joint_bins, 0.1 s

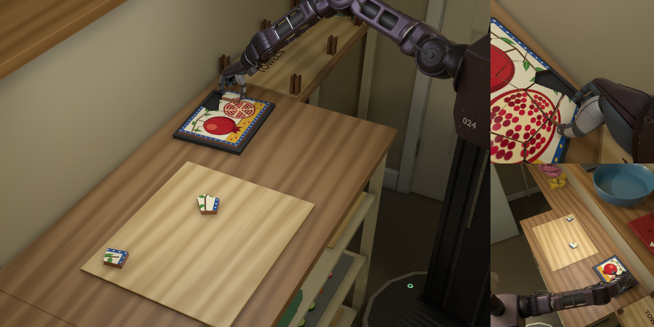R joints 29 107 -83 72 85 -19 60, 210 -727 36, 0 0 -100, 33 -94 0, 30, tips 12 10 105, 13 68 105, 6 37 53, -8 36 47, -18 35 42. Torso joints 658. Base. Camera 1482 538 1138, -58 -55 -60, -69 72 1

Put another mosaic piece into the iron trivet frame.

128 128 128 128 127 128 129 47 128 128 128 128 128 128 128 128 128 128 128 128 128 128 128 128 128 128 128
